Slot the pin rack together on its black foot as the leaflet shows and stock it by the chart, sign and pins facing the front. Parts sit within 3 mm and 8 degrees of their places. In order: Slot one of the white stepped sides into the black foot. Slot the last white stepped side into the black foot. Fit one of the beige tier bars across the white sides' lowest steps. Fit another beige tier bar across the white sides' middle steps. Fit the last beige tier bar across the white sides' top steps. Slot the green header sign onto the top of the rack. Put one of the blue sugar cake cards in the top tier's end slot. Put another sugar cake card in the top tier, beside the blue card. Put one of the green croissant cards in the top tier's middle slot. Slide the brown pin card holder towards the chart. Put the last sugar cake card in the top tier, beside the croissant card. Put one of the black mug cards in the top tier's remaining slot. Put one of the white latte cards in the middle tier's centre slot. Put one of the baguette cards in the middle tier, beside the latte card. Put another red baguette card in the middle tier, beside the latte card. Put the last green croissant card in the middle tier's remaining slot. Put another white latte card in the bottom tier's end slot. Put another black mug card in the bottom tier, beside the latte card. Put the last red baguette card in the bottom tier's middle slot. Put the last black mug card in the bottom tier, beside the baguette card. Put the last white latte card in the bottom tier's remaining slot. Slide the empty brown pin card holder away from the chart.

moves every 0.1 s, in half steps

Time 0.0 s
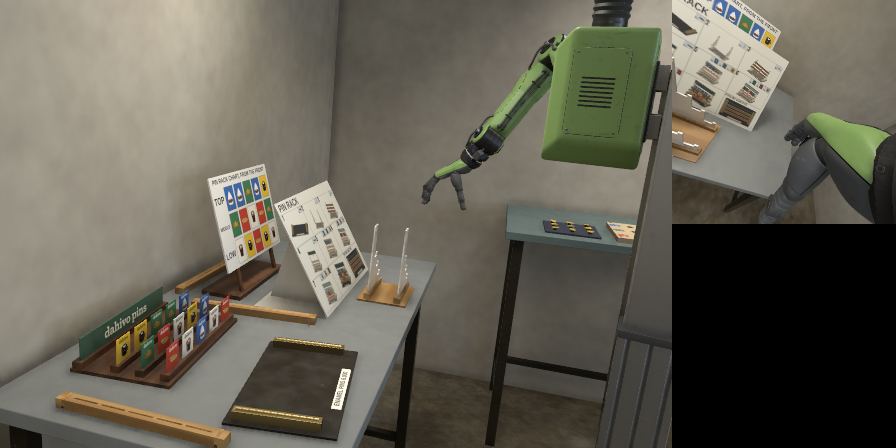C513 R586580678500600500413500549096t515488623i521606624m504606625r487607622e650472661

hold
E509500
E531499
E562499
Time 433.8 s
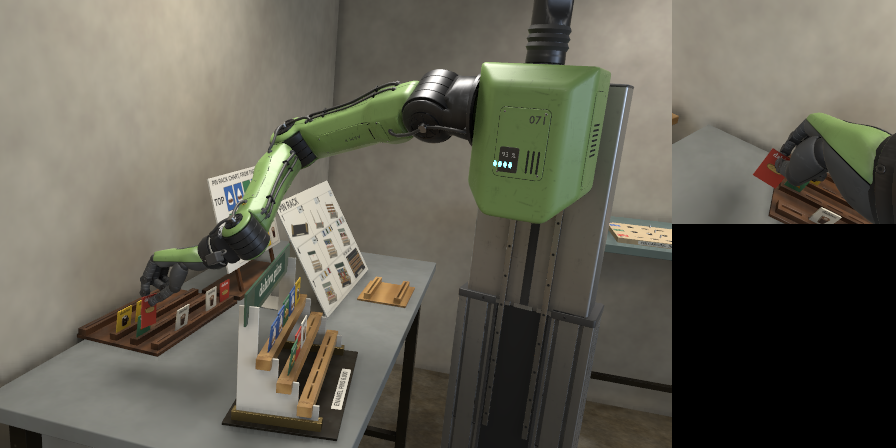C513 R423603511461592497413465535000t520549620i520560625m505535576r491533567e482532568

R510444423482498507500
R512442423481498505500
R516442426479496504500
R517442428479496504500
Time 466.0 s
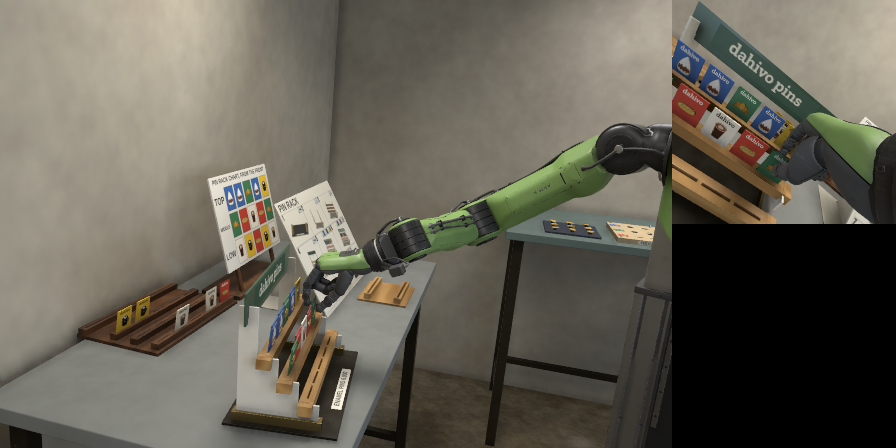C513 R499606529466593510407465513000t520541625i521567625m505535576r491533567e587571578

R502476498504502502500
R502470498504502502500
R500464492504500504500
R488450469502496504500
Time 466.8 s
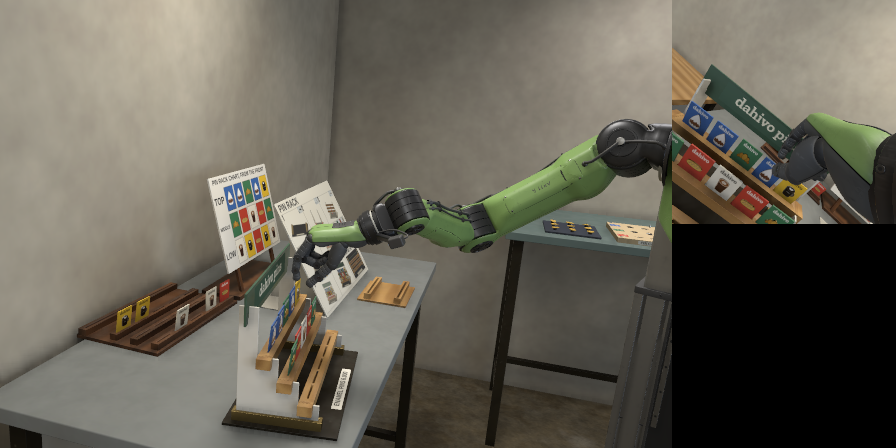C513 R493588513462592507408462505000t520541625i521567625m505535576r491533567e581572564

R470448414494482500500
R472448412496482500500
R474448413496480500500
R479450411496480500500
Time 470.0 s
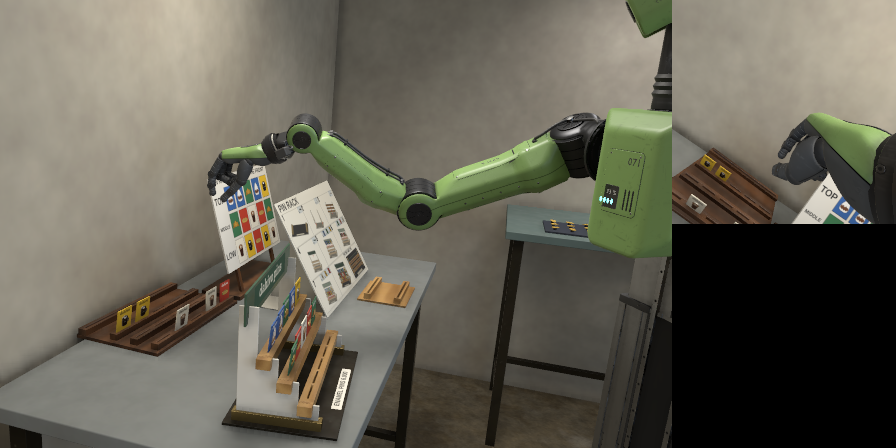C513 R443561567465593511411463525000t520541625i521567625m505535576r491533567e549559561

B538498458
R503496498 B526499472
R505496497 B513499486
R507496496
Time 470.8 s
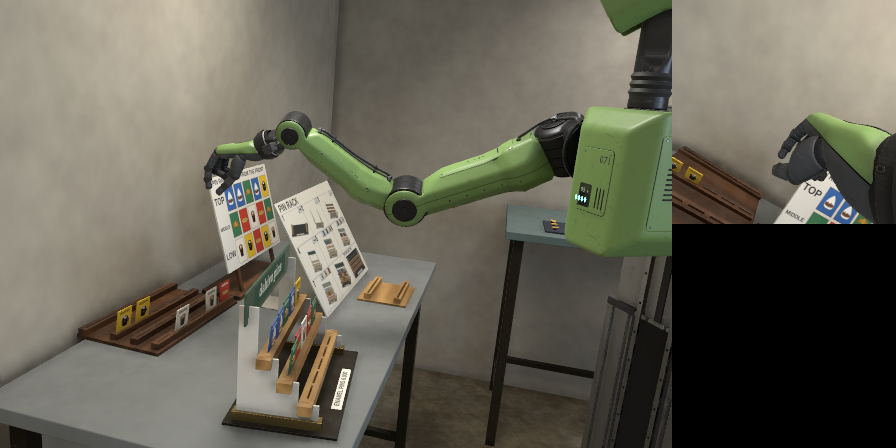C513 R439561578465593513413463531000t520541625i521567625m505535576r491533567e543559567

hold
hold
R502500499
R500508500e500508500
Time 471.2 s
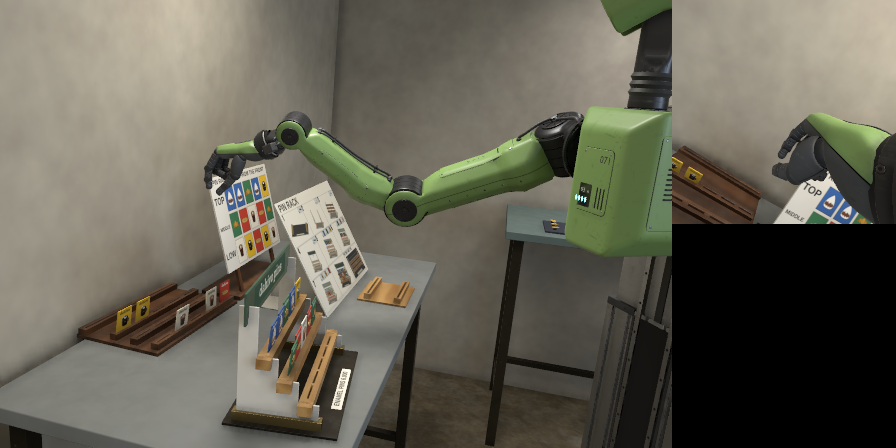C513 R439561578465593513413463531000t520541625i521567625m505535576r491533567e543559567

R500520500e500520500
R500530500e500530500
R499538498e500538500
R499548498e502546499
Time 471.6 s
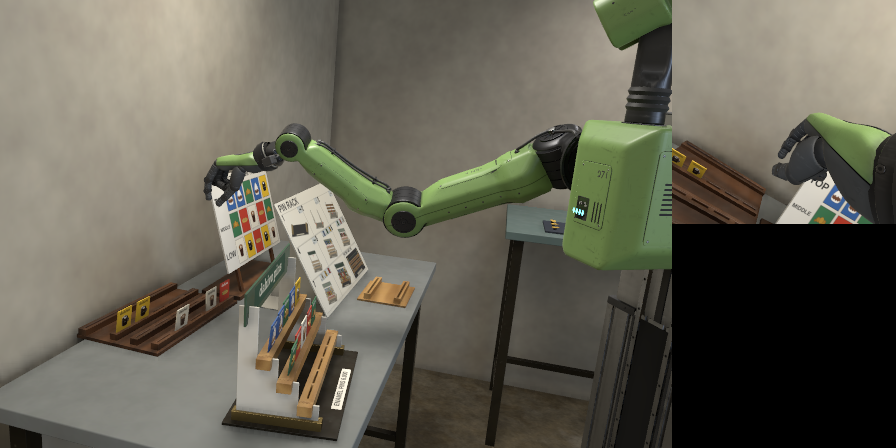C513 R439568579465593513413463531000t520541625i521567625m505535576r491533567e543565567

R500554500e503550501
R500548500e503546501
R500542500e500542500
R502540499e500542500
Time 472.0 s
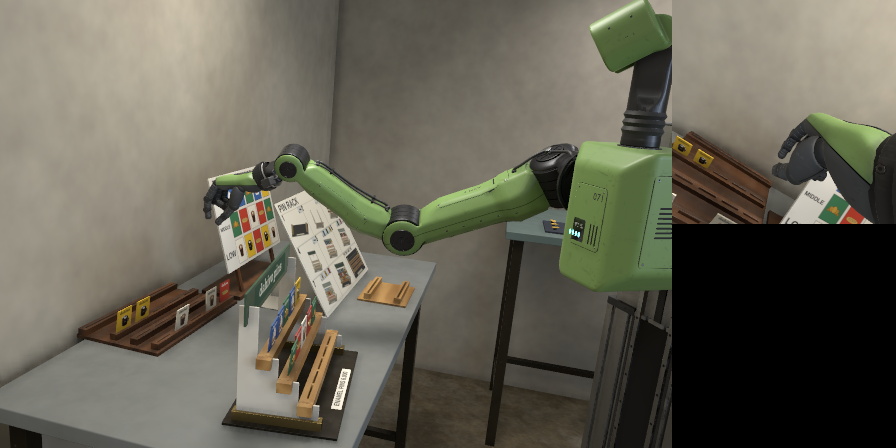C513 R439579579465593513413463531000t520541625i521567625m505535576r491533567e544575567

R502540499e500542500
R500542500e500540500
R500538500e500538500
R499538498e500538500
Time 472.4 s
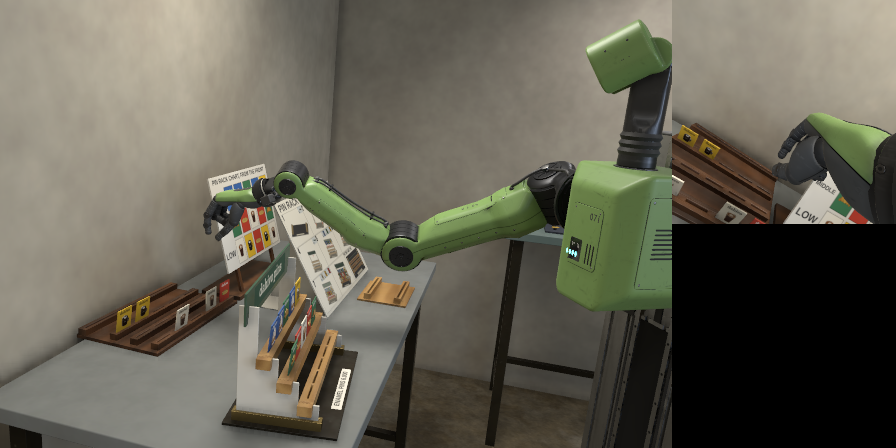C513 R439588579465593513413463531000t520541625i521567625m505535576r491533567e544584567

R499536498e499538498
R500540500e500540500
R500540500e500540500
R500538500e500540500
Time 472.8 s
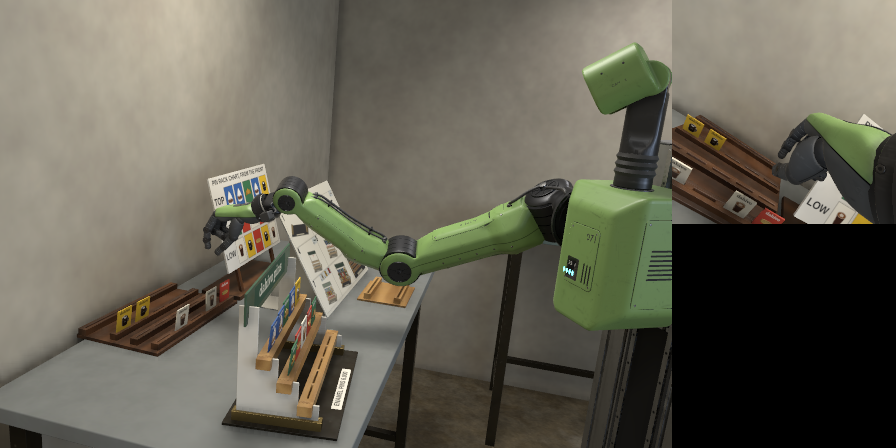C513 R439596579465593513413463531000t520541625i521567625m505535576r491533567e544593567

R500540500e500542500
R502542499e500542500
R500536500e500538500
R500524500e496532498
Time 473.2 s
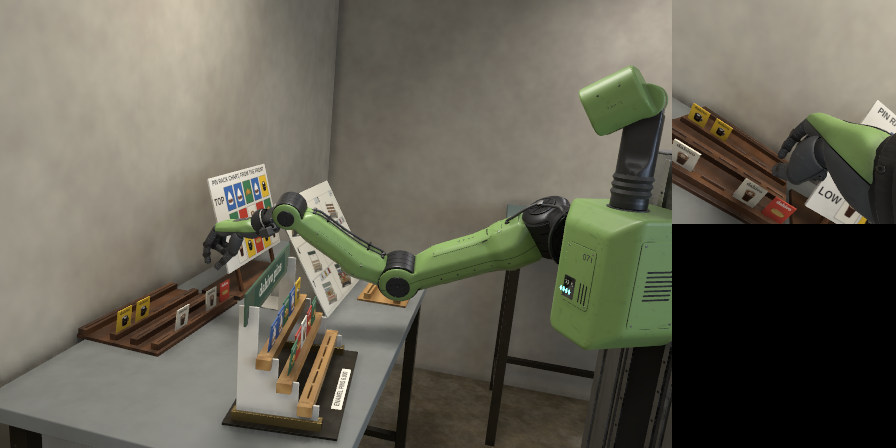C513 R439605579465593513413463531000t520541625i521567625m505535576r491533567e544602567

R500512500
hold
hold
hold
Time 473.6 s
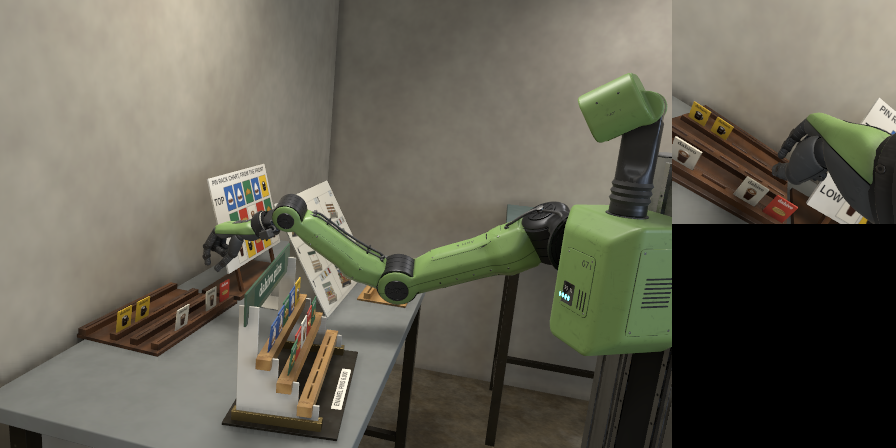C513 R439605579465593513413463531000t520541625i521567625m505535576r491533567e543604567

hold
hold
R499524498
R498548497
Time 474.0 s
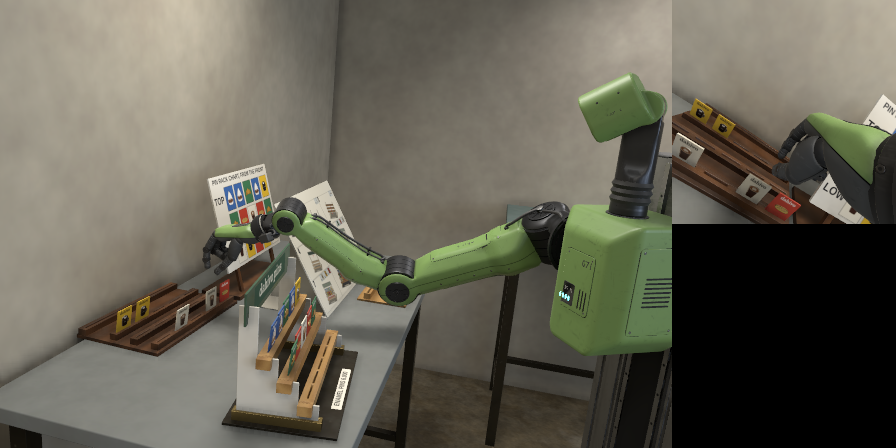C513 R439609579465593513413463531000t520541625i521567625m505535576r491533567e544605567

R497562495500498500500
R498564497
R499554498498500501500
R502540499
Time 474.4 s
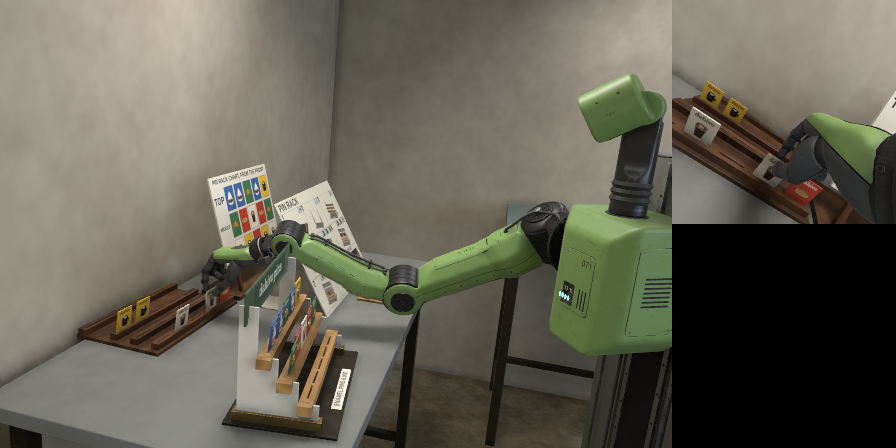C513 R439621578465593512412463531000t520541625i521567625m505535576r491533567e547610567

R502522499500500500500
hold
hold
hold
Rt501508497i500492500
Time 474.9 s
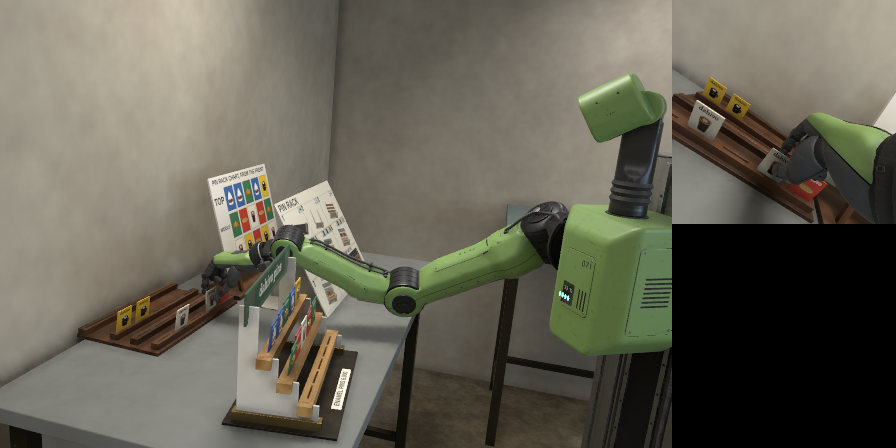C513 R439623578465593512412463531000t520541624i521567625m505535576r491533567e547611567

hold
hold
Rt501503498
Rt501504497i501496499
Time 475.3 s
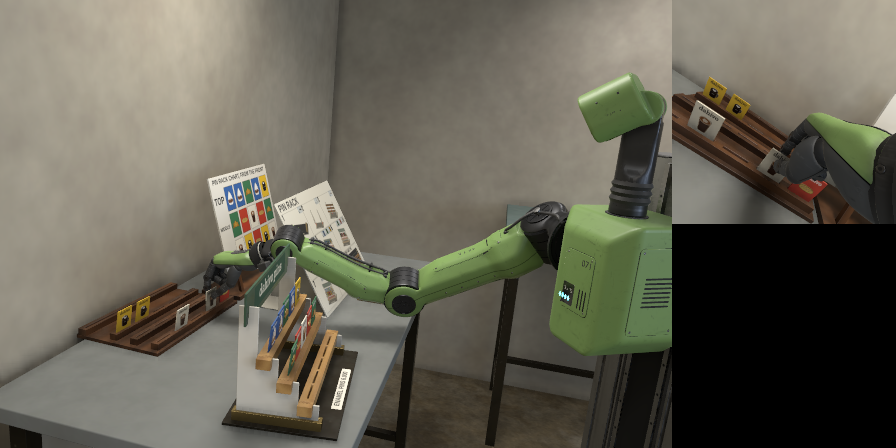C513 R439623578465593512412463531000t521547622i521561626m505535576r491533567e547611567

Rt501505496i501494499
Rt501506496i500493498
Rt500506497i499493498
Rt500507498i499493497
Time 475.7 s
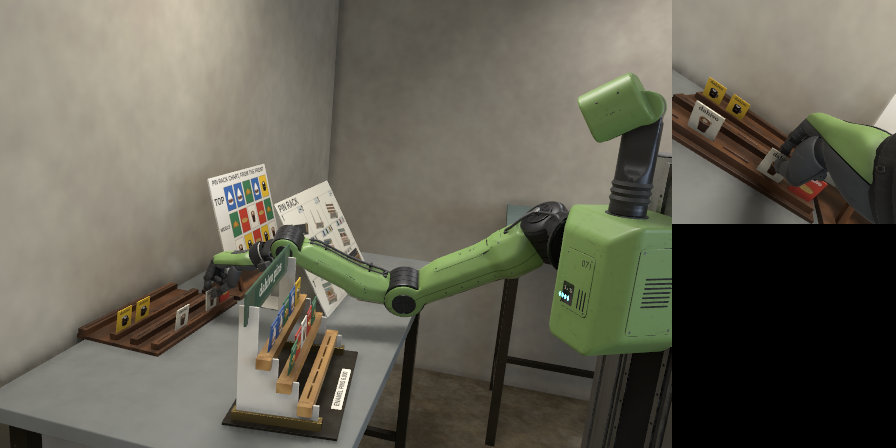C513 R439623578465593512412463531000t521548620i521560626m505535576r491533567e547611567

Rt499507499i499493497
hold
hold
R500492500
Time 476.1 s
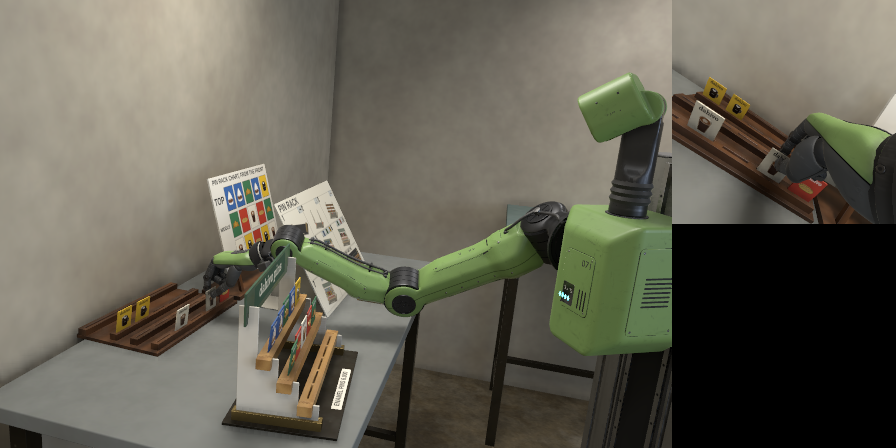C513 R439623578465593512412463531000t520549621i521561626m505535576r491533567e547611567

R500482500
R499472498
R501466497
R503450493494504502500
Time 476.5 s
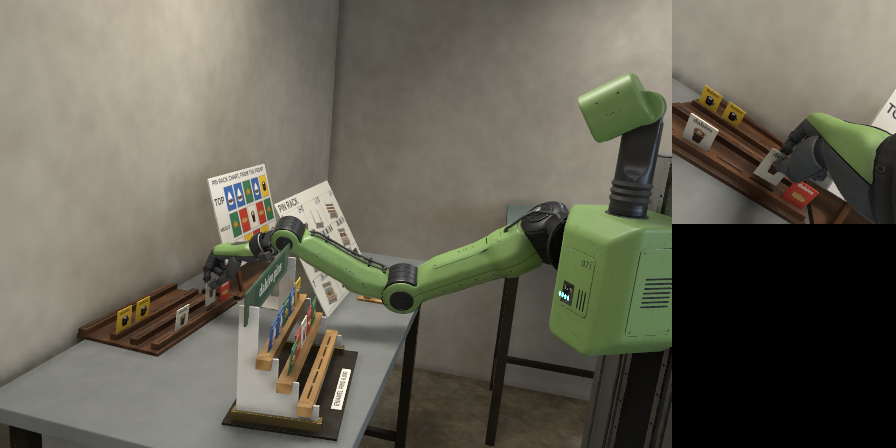C513 R439617578465593512413463531000t520549621i521561626m505535576r491533567e546609567

R508432490486510504500
R510422486484512505500
R514424486484510505500
R514424486484510508500
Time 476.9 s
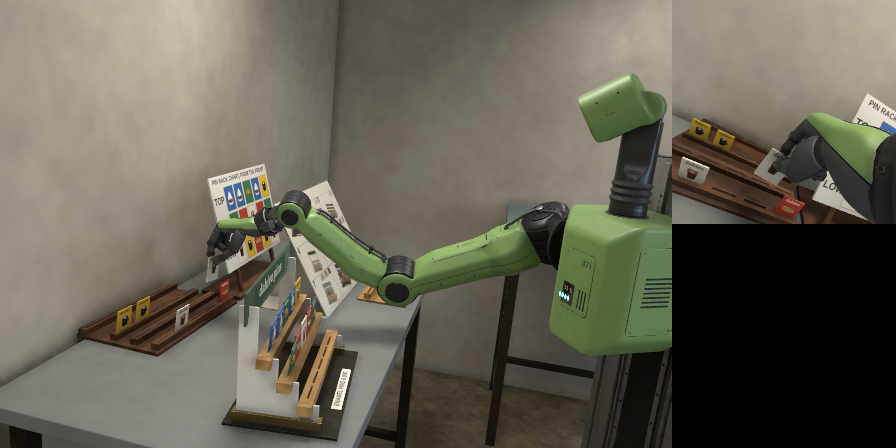C513 R441600574461592504417463542000t520549621i521561626m505535576r491533567e543605567

R518426488484510508500
R518438491486510504500
R516450492488508503500
R508472494
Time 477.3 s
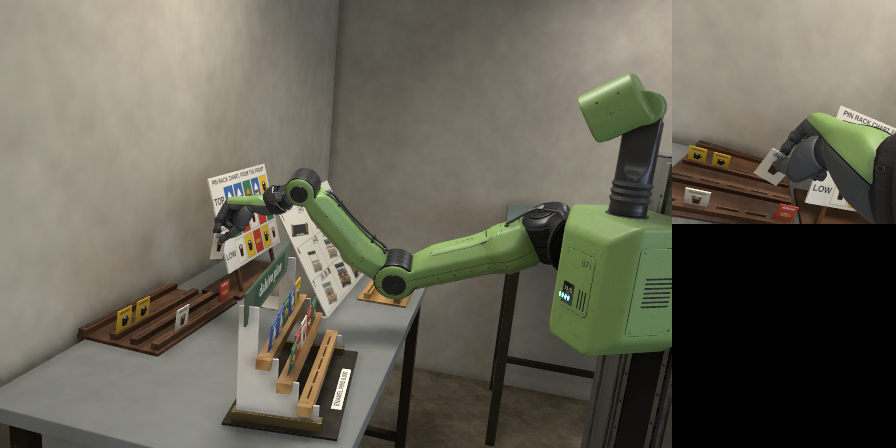C513 R444587572457590497422465551000t520549621i521561626m505535576r491533567e541601567

hold
hold
hold
B500500501
B499500507
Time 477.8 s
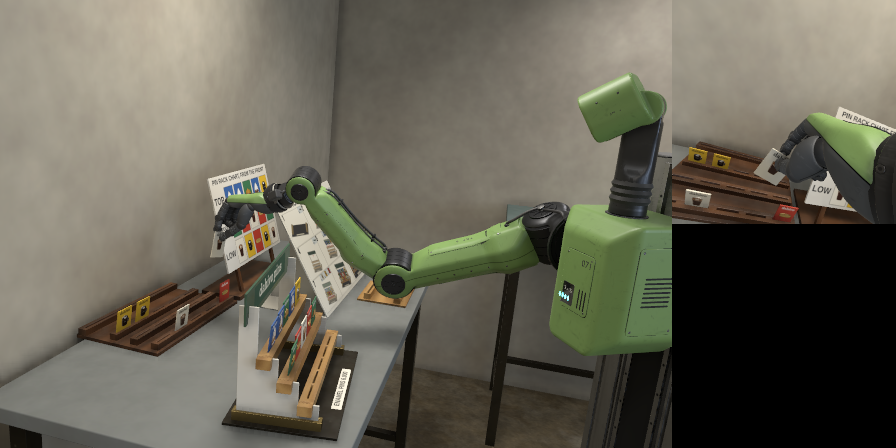C513 R444587572457590497422465551000t520549621i521561626m505535576r491533567e541600566

B499500519
R501498497 B498500533
R500498496 B497500546
R500500496 B497500556
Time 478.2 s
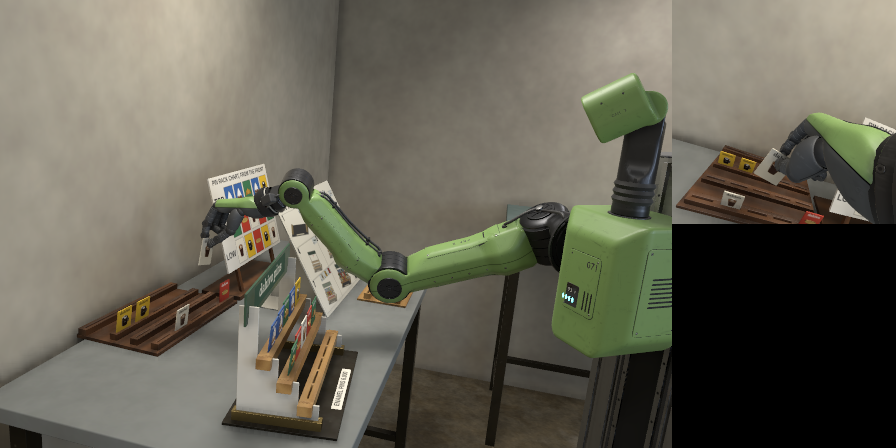C513 R440587553458590493417465544000t520549621i521561626m505535576r491533567e537600557

R501500497 B497500563
R501500497500500500500 B497500569
B497500573
B497500574
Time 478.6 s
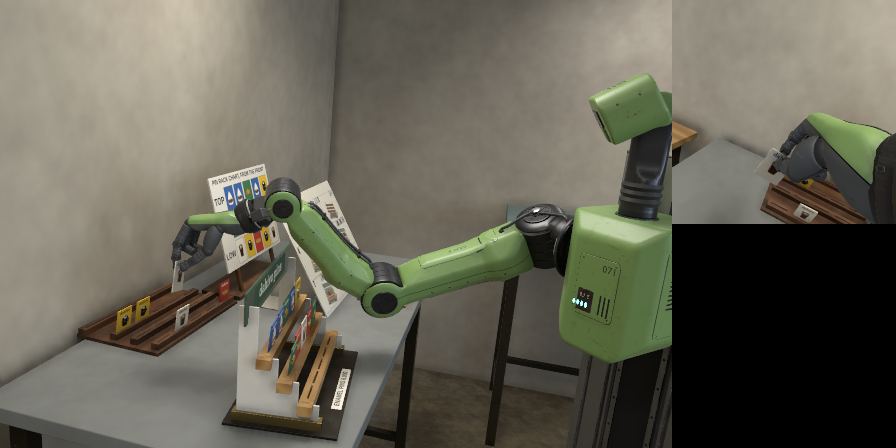C513 R436587511460590484410465526000t520549621i521561626m505535576r491533567e530600534

R500500500 B496500572
B497500568
B498500561
B498500552
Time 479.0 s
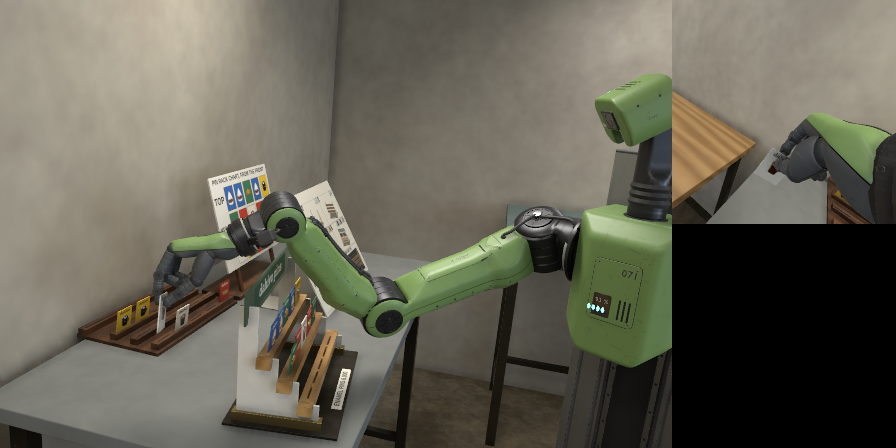C513 R442587469464590477407465507000t520549621i521561626m505535576r491533567e528600511

R500500500 B498500541
R500498502 B499500528
R500498504 B500500514
R498500504 B498500508
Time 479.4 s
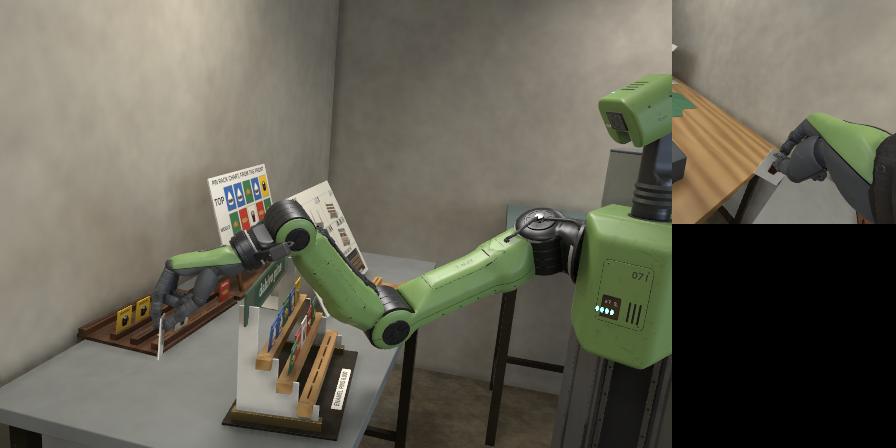C513 R446587451466590474406465498000t520549621i521561626m505535576r491533567e529600501

B490499514
B479499527
R506494496 B468499536
R506494500 B458498544
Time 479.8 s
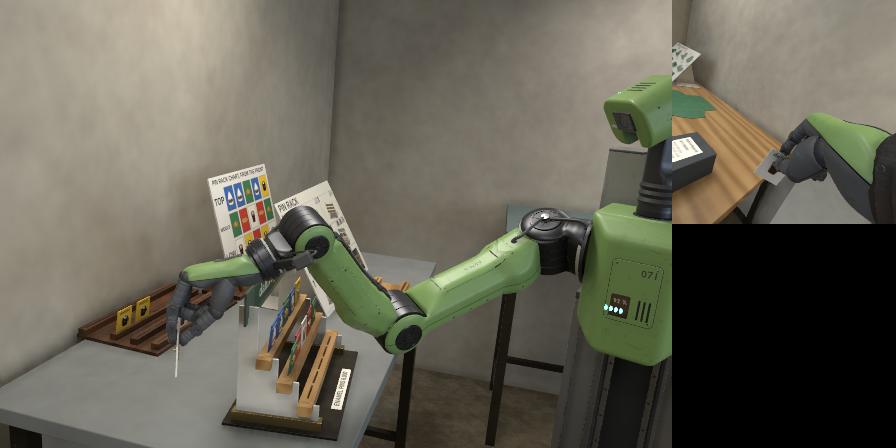C513 R457587440469591471407465490000t520549621i521561626m505535576r491533567e536600497

B451498555
B446497563
R502498498 B442497568
B441497571
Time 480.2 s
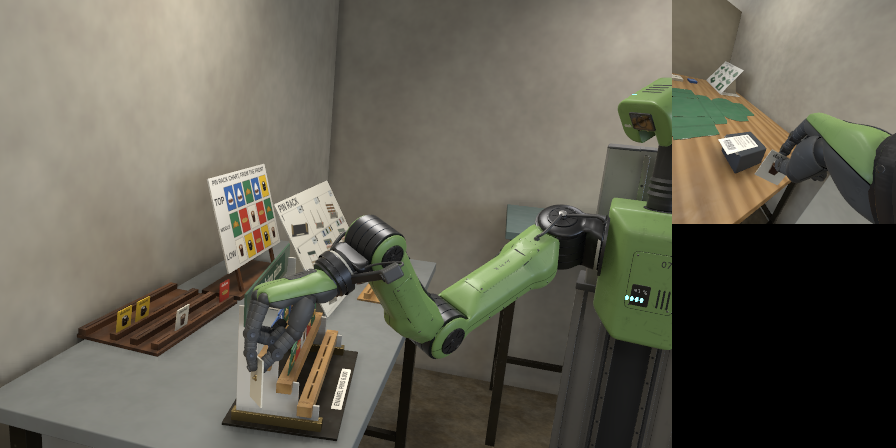C513 R488587424475591465411465472000t520549622i521561625m505535576r491533567e554600495

B442497571
B445497569
B450497562
B457498554
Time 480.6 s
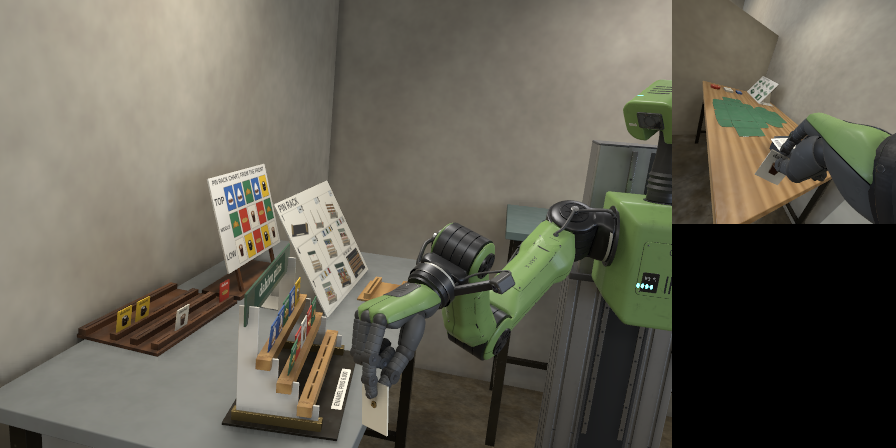C513 R523587413483590461418465454000t520549622i521561625m505535576r491533567e573600495

R498502499 B465499542
B475499530
R497502498 B486500518
hold
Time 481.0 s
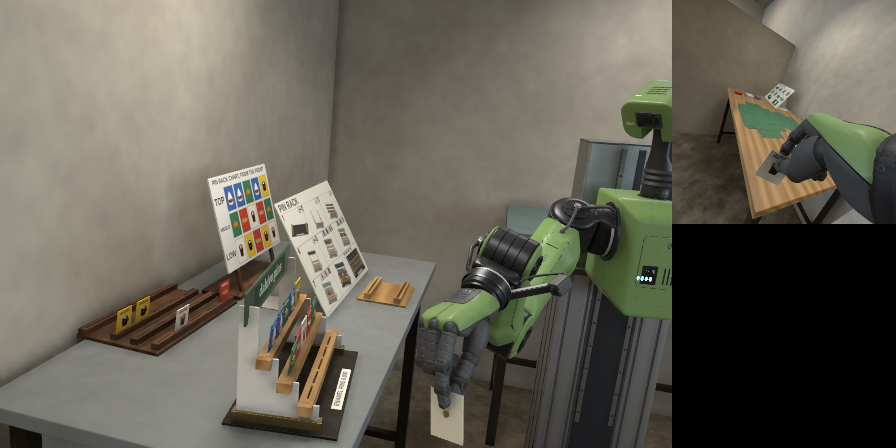C513 R540587411487590459423465447000t520549622i521561625m505535576r491533567e581600498

R497504498
hold
hold
hold
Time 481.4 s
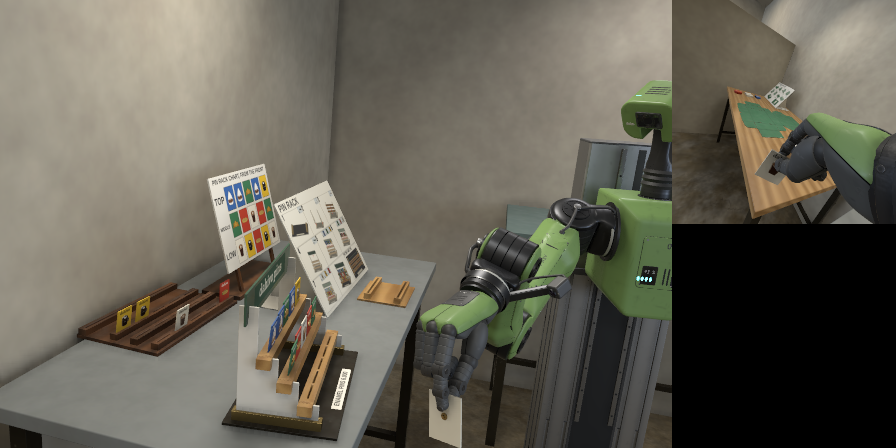C513 R539587410487590460423465447000t520549622i521561625m505535576r491533567e581600498

hold
hold
hold
R502498501
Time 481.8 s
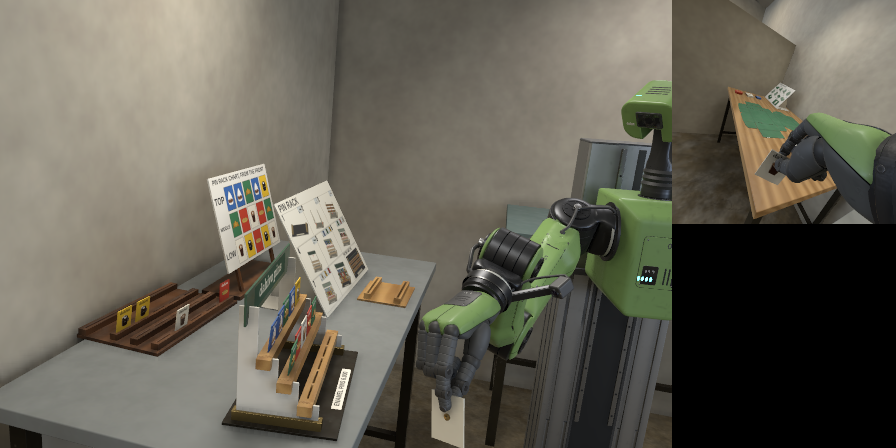C513 R540587410487590460423465446000t520549622i521561625m505535576r491533567e581600497

hold
R493504507500502500500
R475512526501510498500
R457518548502518497500
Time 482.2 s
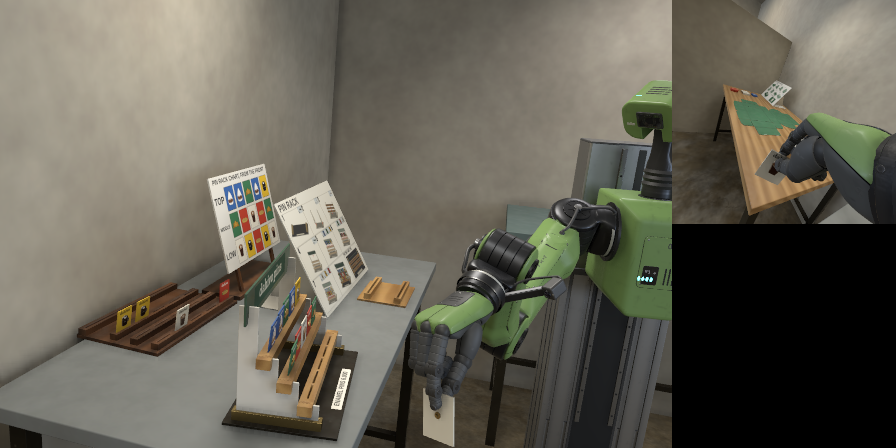C513 R536589414485591461420466450000t520549622i521561625m505535576r491533567e580601499

R446524564503524495500
R441528574505528496500
R443528579505528496500
R443526582507530497500
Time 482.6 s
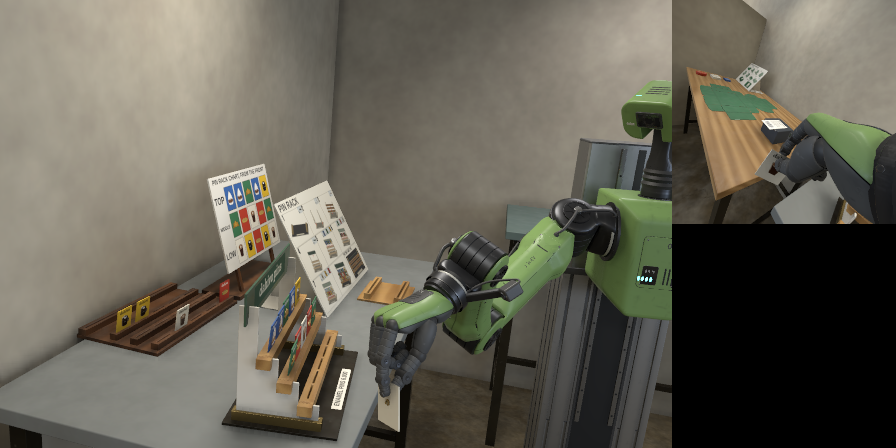C513 R524595430481592467411470467000t520549622i521561625m505535576r491533567e572604509

R445526583507530497500
R449528584507530497500
R454528585507532500500
R454528587507532500500
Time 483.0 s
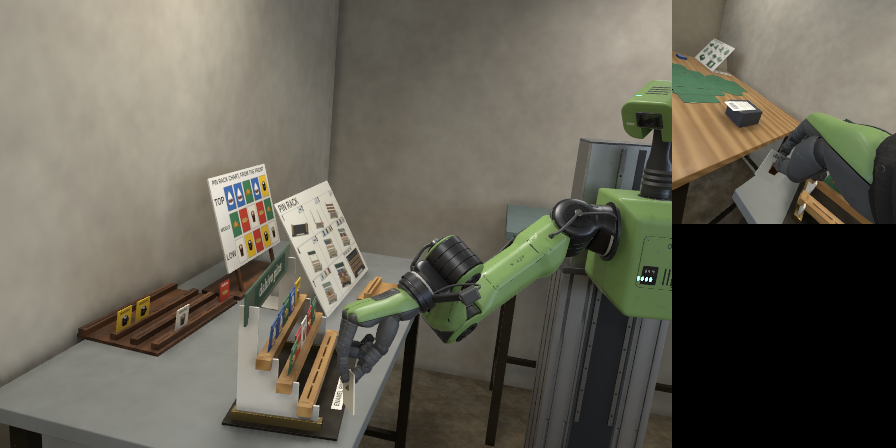C513 R513601448475594476405472487000t520549622i521561625m505535576r491533567e564605522

R457528590509532501500
R460528589509534501500
R465528590509534501500
R468526585510532502500
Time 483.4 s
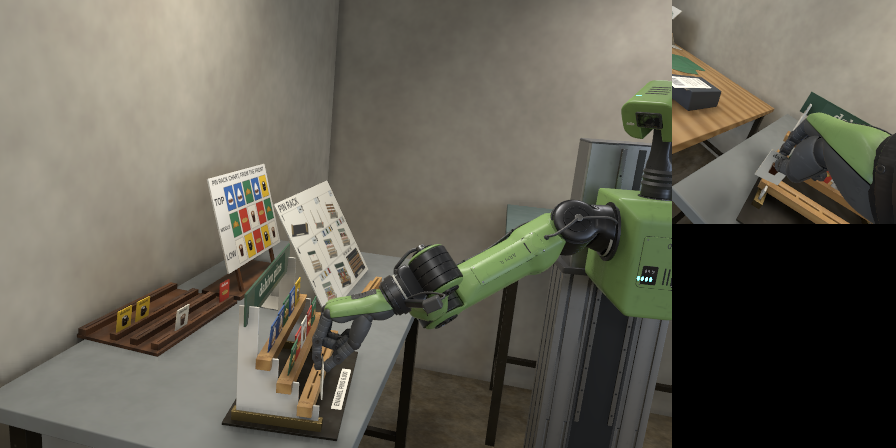C513 R504607468470595489405471509000t520549622i521561625m505535576r491533567e558604534

R476520573509528504500
R484514555507522505500
R492506529
hold
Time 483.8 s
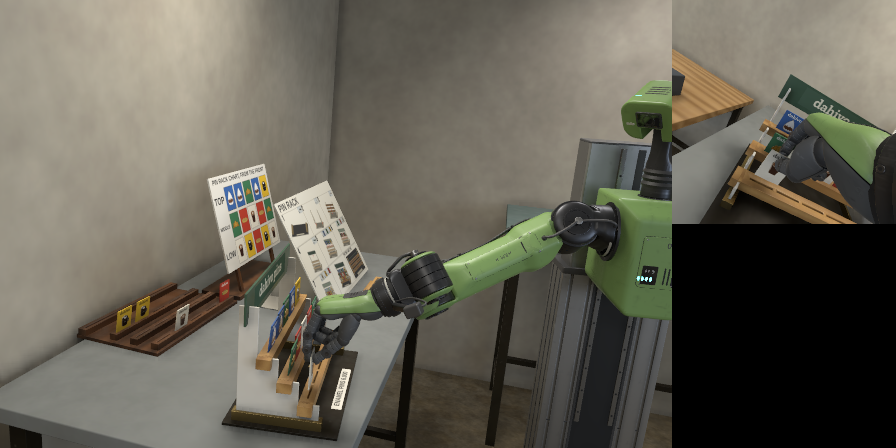C513 R501610478466594497407468520000t520549622i521561625m505535576r491533567e555602541

R500500500
hold
R500502500499502497500
R500506500497504498500
R499510497495506497500
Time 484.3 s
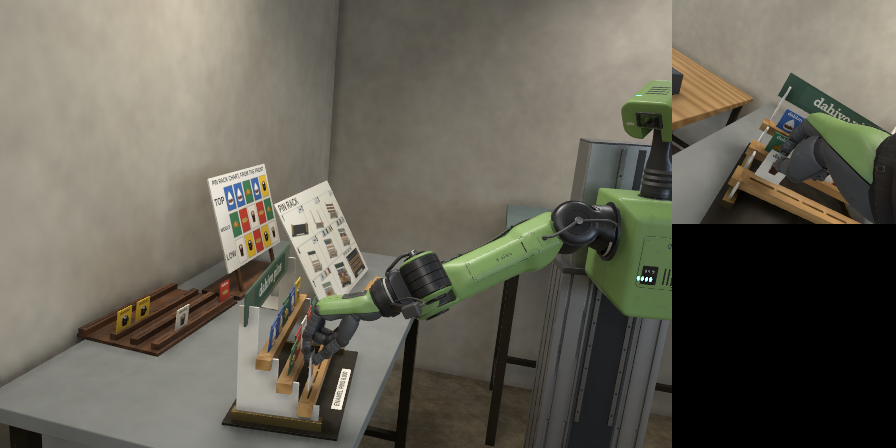C513 R501611478467594496407469522000t520549622i521561625m505535576r491533567e555602541

R499510497495506497500
R501506498
R501506498
R500506500
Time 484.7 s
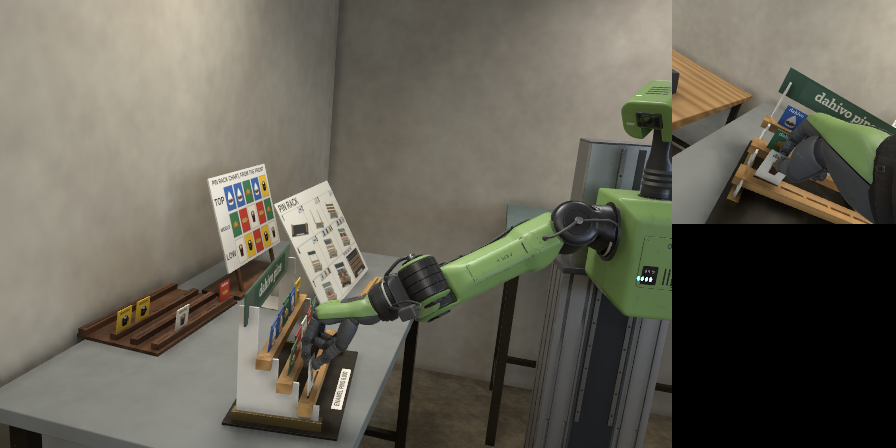C513 R501612477469595495408471525000t520549622i521561625m505535576r491533567e556603540

R500506500
hold
R502502501
hold
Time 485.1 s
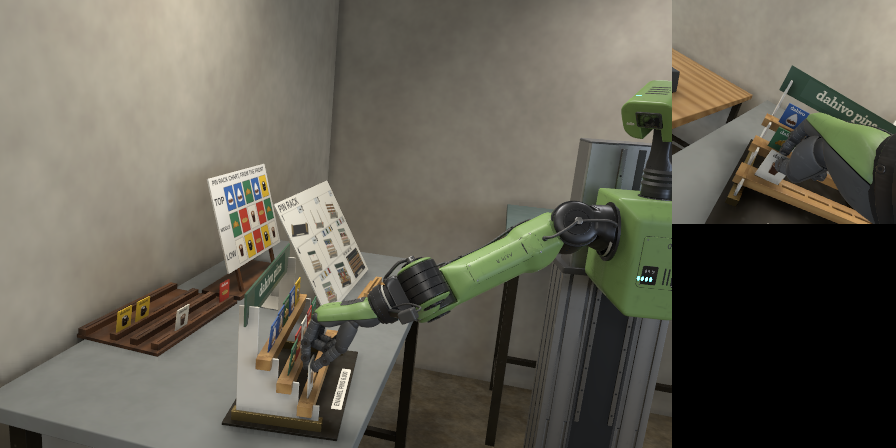C513 R501613477469595495408471525000t520549622i521561625m505535576r491533567e556603540

R502504501
R500504500
R500502500
hold
hold
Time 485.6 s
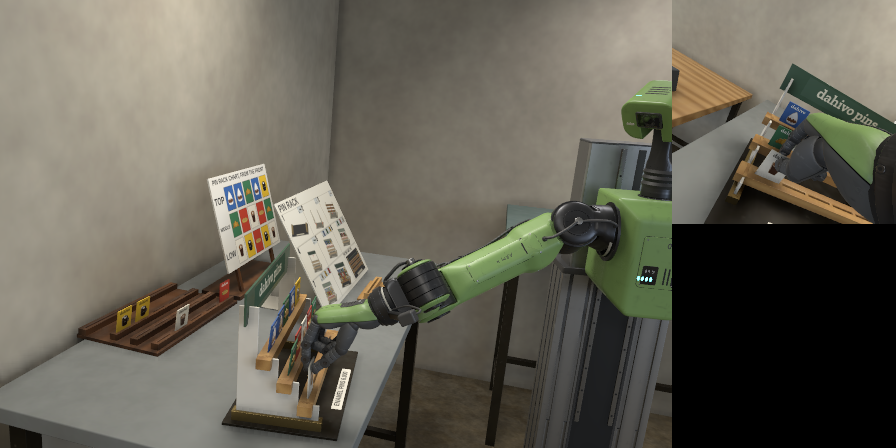C513 R501614477469595495408471525000t520549622i521561625m505535576r491533567e556604541

R503504499
R503506499
R501506498
R501506498
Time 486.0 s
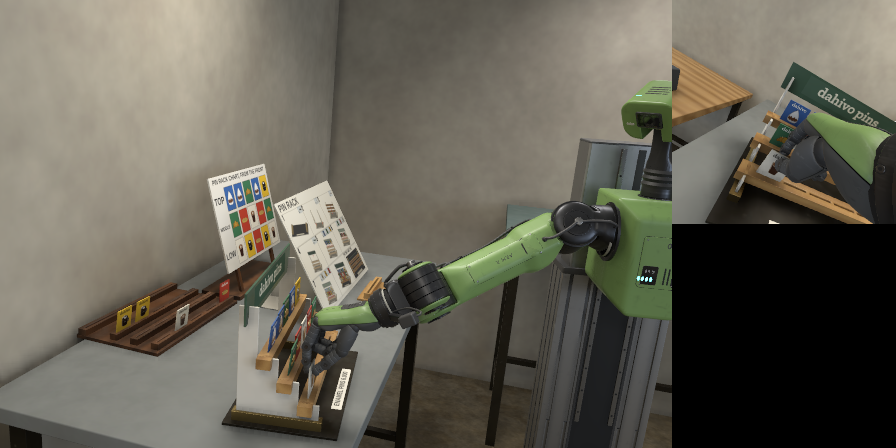C513 R501615477469595495408471525000t520549622i521561625m505535576r491533567e556604541

hold
R500500500
hold
hold
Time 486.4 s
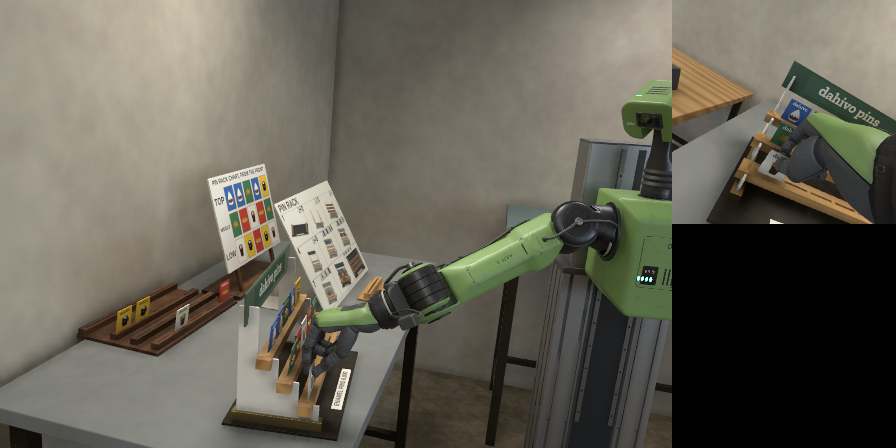C513 R501616477469595495408471525000t520549622i521561625m505535576r491533567e556604541

Rt503492503i500508500
Rt504488504
Rt505486504i499508499
Rt500496501i500504500
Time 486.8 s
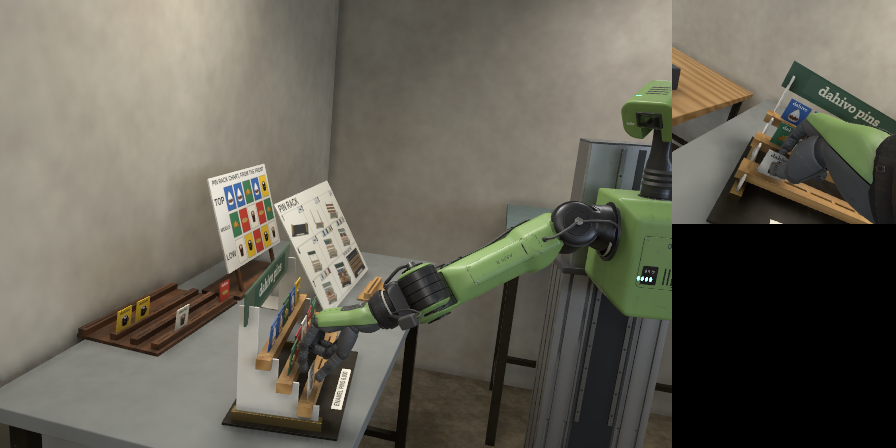C513 R501616477469595495408471525000t524538625i521568625m505535576r491533567e556604541

Rt497503499i500500501
Ri500498501
Rt497503499i500498500
hold
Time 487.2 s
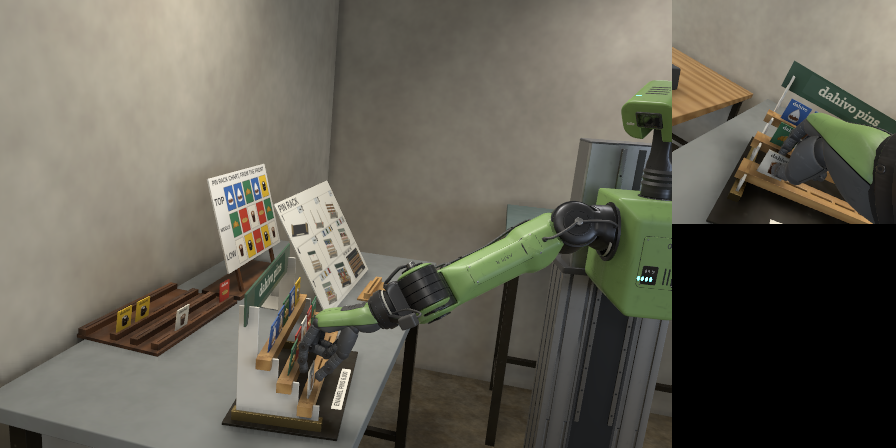C513 R501616477469595495408471525000t520541624i521568626m505535576r491533567e556604541

hold
R500488500
R500476500
R500468500
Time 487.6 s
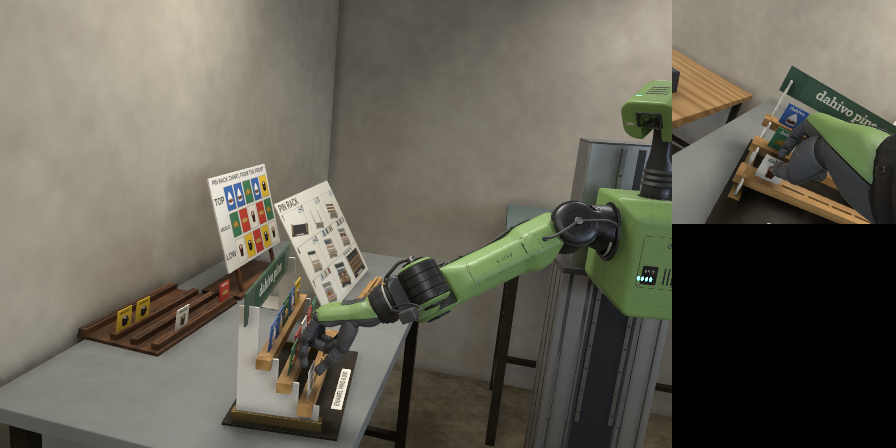C513 R501612477469595495408471525000t520541624i521568625m505535576r491533567e556603540

R502462497498500499500
R509444487497494498500
R515424474496486499500
R520414468494482498500
